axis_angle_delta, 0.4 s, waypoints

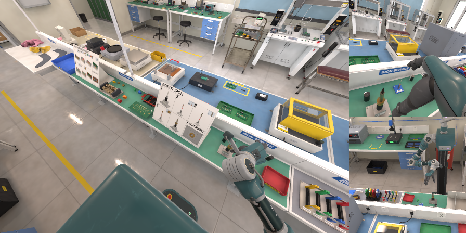R 468 -115 238, 48 9 -87, 69 -66 31, 96, tips 15 -12 123, 23 106 124, 6 106 125, -10 40 66, -21 39 60. Base. Camera 114 38 756, 49 34 -80, 56 -83 0

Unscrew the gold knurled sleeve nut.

position: 1.4 0.9 -1.0; rotation: -0.18 0.98 0.13 7.7; gripper: 8.8; thumb: 0.0 0.9 0.1; index: 0.0 -1.3 0.1; middle: 0.0 -0.9 0.0; ring: 0.0 0.0 0.1; little: 0.0 0.0 0.0
base: 0.0 0.0 0.0
